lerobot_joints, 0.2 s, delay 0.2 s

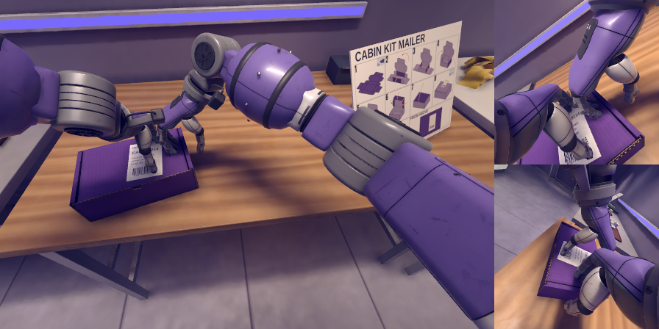R joints 103 -1 -65 59 83 -75 -40, 545 145 92, -2 -5 -100, -4 100 -5, 48, tips 15 15 124, 20 78 126, 4 78 125, -12 79 122. L joints -24 134 36 120 54 -53 103, 529 219 91, 0 -3 -100, -96 -26 1, 79, tips 15 0 125, 21 -94 125, 3 -93 124, -13 -94 122. Torso joints 353. Base. Head 0 49. Camera 183 -1 450, 65 0 -76, 0 -100 0
{"right_j1.pos": 103.3, "right_j2.pos": -0.9, "right_j3.pos": -64.9, "right_j4.pos": 59.2, "right_j5.pos": 83.3, "right_j6.pos": -74.9, "right_j7.pos": -39.6, "right_grip.pos": 50, "right_thumb_x.pos": 15.1, "right_thumb_y.pos": 15.4, "right_thumb_z.pos": 124.5, "right_index_x.pos": 20.5, "right_index_y.pos": 77.7, "right_index_z.pos": 125.6, "right_middle_x.pos": 4.0, "right_middle_y.pos": 78.1, "right_middle_z.pos": 125.1, "right_ring_x.pos": -12.3, "right_ring_y.pos": 78.6, "right_ring_z.pos": 121.6, "left_j1.pos": -24.0, "left_j2.pos": 133.9, "left_j3.pos": 35.9, "left_j4.pos": 119.6, "left_j5.pos": 53.9, "left_j6.pos": -52.7, "left_j7.pos": 102.8, "left_grip.pos": 82, "left_thumb_x.pos": 15.0, "left_thumb_y.pos": 0.4, "left_thumb_z.pos": 124.6, "left_index_x.pos": 20.8, "left_index_y.pos": -94.0, "left_index_z.pos": 125.1, "left_middle_x.pos": 2.9, "left_middle_y.pos": -93.2, "left_middle_z.pos": 123.8, "left_ring_x.pos": -12.5, "left_ring_y.pos": -94.2, "left_ring_z.pos": 121.6, "t1.pos": 353.5, "forward.pos": 0.0, "left.pos": 0.0, "turn_left.pos": 0.0, "pan.pos": 0.1, "tilt.pos": 49.3}

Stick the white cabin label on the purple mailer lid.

{"right_j1.pos": 103.2, "right_j2.pos": -2.0, "right_j3.pos": -65.5, "right_j4.pos": 57.0, "right_j5.pos": 83.3, "right_j6.pos": -75.3, "right_j7.pos": -40.4, "right_grip.pos": 60, "right_thumb_x.pos": 14.4, "right_thumb_y.pos": 15.4, "right_thumb_z.pos": 124.5, "right_index_x.pos": 21.2, "right_index_y.pos": 77.2, "right_index_z.pos": 125.6, "right_middle_x.pos": 3.0, "right_middle_y.pos": 97.5, "right_middle_z.pos": 128.1, "right_ring_x.pos": -12.3, "right_ring_y.pos": 78.5, "right_ring_z.pos": 121.6, "left_j1.pos": -21.8, "left_j2.pos": 133.4, "left_j3.pos": 35.7, "left_j4.pos": 119.6, "left_j5.pos": 57.6, "left_j6.pos": -52.1, "left_j7.pos": 99.7, "left_grip.pos": 82, "left_thumb_x.pos": 14.6, "left_thumb_y.pos": 0.3, "left_thumb_z.pos": 124.5, "left_index_x.pos": 20.8, "left_index_y.pos": -94.0, "left_index_z.pos": 125.1, "left_middle_x.pos": 4.9, "left_middle_y.pos": -94.2, "left_middle_z.pos": 125.8, "left_ring_x.pos": -12.5, "left_ring_y.pos": -94.4, "left_ring_z.pos": 121.6, "t1.pos": 353.0, "forward.pos": 0.2, "left.pos": -0.2, "turn_left.pos": 0.0, "pan.pos": 0.2, "tilt.pos": 49.3}
